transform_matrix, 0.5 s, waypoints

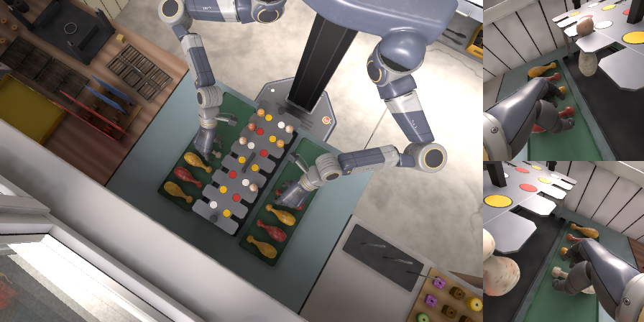R 527 -141 45, 0 31 -95, 100 -1 0, 29, tips 16 16 125, 15 77 126, 6 44 74, -10 40 66, -21 39 60. L 531 136 44, 0 -31 -95, -100 0 0, 29, tips 15 -16 125, 15 -76 125, 6 -44 74, -10 -40 66, -22 -39 60. Base. Camera 706 85 1135, -18 -12 -98, -52 85 0
right matrix: 0.011 1.000 0.000 0.527 0.950 -0.011 0.312 -0.141 0.312 -0.003 -0.950 0.045; gripper: 0.029; thumb: 0.016 0.016 0.125; index: 0.015 0.077 0.126; middle: 0.006 0.044 0.074; ring: -0.010 0.040 0.066; little: -0.021 0.039 0.060
left matrix: 0.002 -1.000 -0.004 0.531 -0.950 -0.001 -0.311 0.136 0.311 0.004 -0.950 0.044; gripper: 0.029; thumb: 0.015 -0.016 0.125; index: 0.015 -0.076 0.125; middle: 0.006 -0.044 0.074; ring: -0.010 -0.040 0.066; little: -0.022 -0.039 0.060
base: 0.000 0.000 0.000

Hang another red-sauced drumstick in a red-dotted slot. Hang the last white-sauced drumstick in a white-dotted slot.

right matrix: 0.036 0.999 0.011 0.528 0.951 -0.038 0.306 -0.142 0.307 -0.001 -0.952 0.019; gripper: 0.000; thumb: 0.015 0.032 0.124; index: 0.015 0.061 0.126; middle: 0.006 0.043 0.073
left matrix: -0.022 -1.000 -0.006 0.531 -0.952 0.023 -0.306 0.137 0.306 -0.001 -0.952 0.019; gripper: 0.000; thumb: 0.015 -0.033 0.125; index: 0.015 -0.060 0.125; ring: -0.010 -0.041 0.065; little: -0.021 -0.039 0.059
